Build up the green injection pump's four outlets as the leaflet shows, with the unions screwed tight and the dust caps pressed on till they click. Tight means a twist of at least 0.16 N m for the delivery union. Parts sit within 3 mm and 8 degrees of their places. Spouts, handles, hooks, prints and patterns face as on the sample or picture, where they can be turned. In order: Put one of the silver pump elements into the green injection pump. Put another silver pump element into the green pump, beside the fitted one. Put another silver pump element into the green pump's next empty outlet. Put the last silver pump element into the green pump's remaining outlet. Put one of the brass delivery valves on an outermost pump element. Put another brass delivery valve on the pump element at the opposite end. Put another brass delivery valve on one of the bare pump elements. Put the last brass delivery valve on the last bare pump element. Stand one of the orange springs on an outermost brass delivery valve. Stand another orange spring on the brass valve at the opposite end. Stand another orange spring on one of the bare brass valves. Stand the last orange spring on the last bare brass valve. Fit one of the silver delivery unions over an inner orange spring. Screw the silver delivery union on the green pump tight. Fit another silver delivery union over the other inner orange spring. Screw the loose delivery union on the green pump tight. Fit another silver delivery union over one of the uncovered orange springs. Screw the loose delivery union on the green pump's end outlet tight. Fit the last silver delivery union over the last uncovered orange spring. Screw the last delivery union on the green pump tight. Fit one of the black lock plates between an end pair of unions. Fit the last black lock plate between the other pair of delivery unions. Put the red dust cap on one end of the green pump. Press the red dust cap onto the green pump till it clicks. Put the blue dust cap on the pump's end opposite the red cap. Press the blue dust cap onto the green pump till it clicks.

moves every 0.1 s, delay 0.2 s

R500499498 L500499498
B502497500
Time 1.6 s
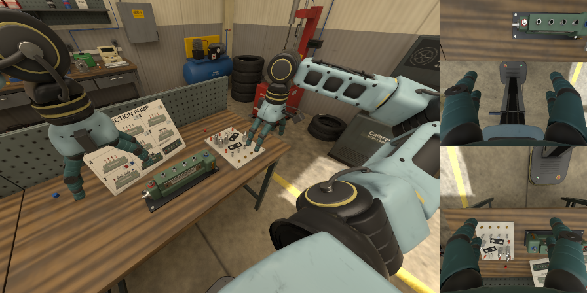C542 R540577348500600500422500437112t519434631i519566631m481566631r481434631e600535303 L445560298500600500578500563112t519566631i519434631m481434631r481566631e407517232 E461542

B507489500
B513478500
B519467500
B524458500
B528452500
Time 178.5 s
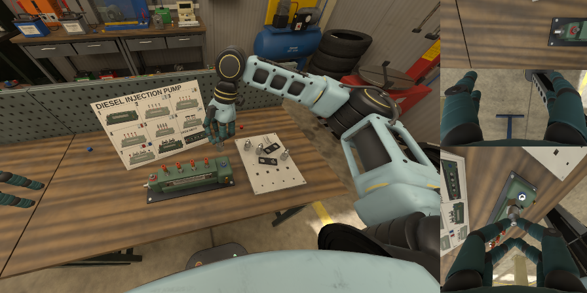C551 R494586327485597481575499434007t518489631i519512631m481508629r481496628e574549315 L390570272500600500597500522112t519566631i519434631m481434631r481566631e376549205 E487552

R461488476500472501500
R466492479500476501500
R472496482500479501500
R481502487500485500500e474497499
R489507492500491500500e485499499
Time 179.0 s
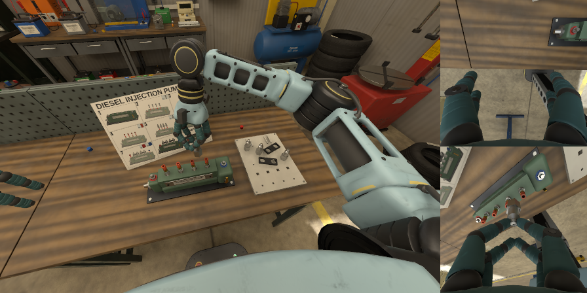C551 R478582318492597476595500468007t518489631i519512631m481508629r481496628e555548316 L390570272500600500597500522112t519566631i519434631m481434631r481566631e376549205 E487552

R495512496
R499515498500498501500
R501511499
hold
hold
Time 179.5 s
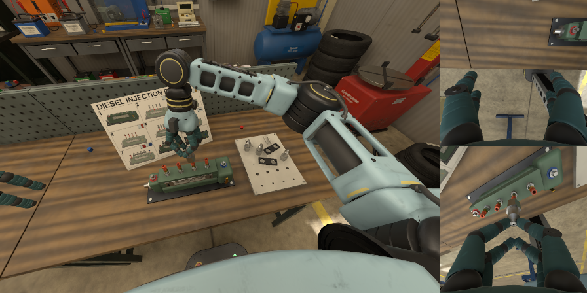C551 R474587316494597475597500476007t518489631i519512631m481508629r481496628e552549316 L390571272500600500597500522112t519566631i519434631m481434631r481566631e376549205 E487552

hold
hold
hold
hold
hold
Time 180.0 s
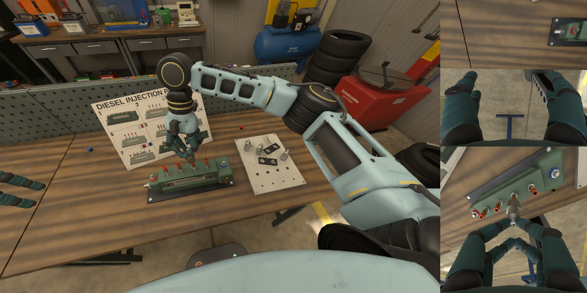C551 R474588316494597475597500477007t518489631i519512631m481508629r481496628e552550316 L390571272500600500597500522112t519566631i519434631m481434631r481566631e376550205 E487552

hold
R502499499
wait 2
R502505498
R503512498
R503518498
R503520499
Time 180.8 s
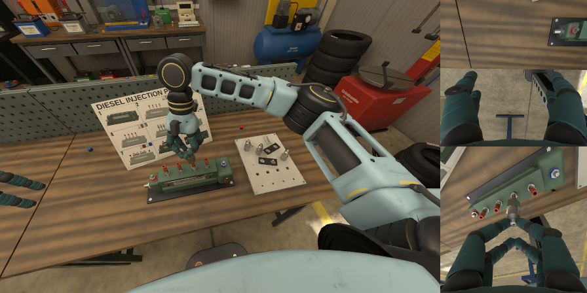C551 R475590316494597475597500476007t518489631i519512631m481508629r481496628e552551316 L390571272500600500597500522112t519566631i519434631m481434631r481566631e376549205 E487552

R502519499
R501516499
R501513499
R501511499
R502509499
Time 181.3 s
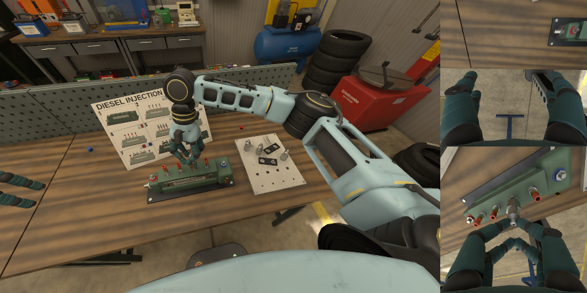C551 R475597316494597475597500476007t518489631i519512631m481508629r481496628e553554316 L390571272500600500597500522112t519566631i519434631m481434631r481566631e376549205 E487552

R502508499
R501508499
R501507500
hold
hold
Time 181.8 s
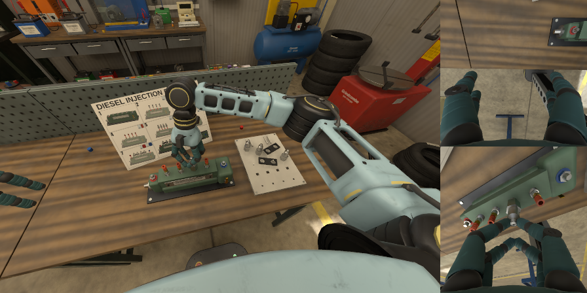C551 R475601316494597475597500476007t518489631i519512631m481508629r481496628e553556316 L390571272500600500597500522112t519566631i519434631m481434631r481566631e376549205 E487552

hold
R501500498
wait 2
R499500499500514500500t500514494i500478489m500485493r500515492e504499500
R498500500501529500500t500517492i500473485m500480489r500520488
R496500502501547500500t500517491
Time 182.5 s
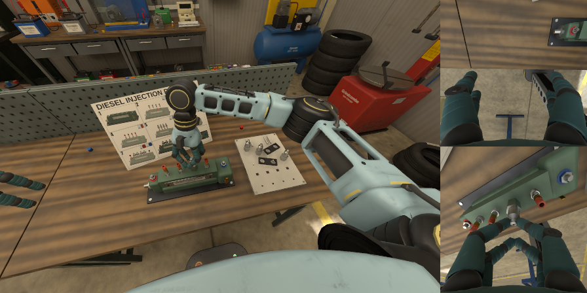C551 R475602316494597476596500473006t518489630i519512631m481508629r481496628e554557316 L390571272500600500597500522112t519566631i519434631m481434631r481566631e376550205 E487552

R495500503500560500500t500517492e516498501
R496499505500569500500t500516492i500474485
R496499506500573501500
R498499507500574501500
R500499508500574501500
